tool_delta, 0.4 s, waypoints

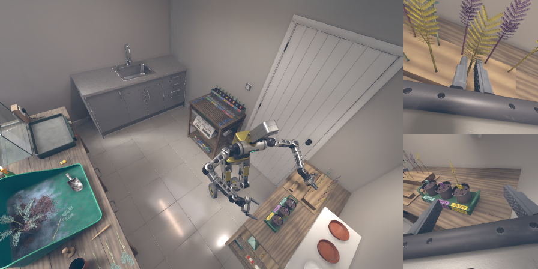R 567 1288 448, 91 26 -33, -35 0 -94, 110. L 1253 1391 717, 71 43 -56, -62 0 -78, 13. Base. Camera 1475, 8 73 68, 99 -11 0

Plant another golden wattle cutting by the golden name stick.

R500500500 L505500498500500500493 B500500500
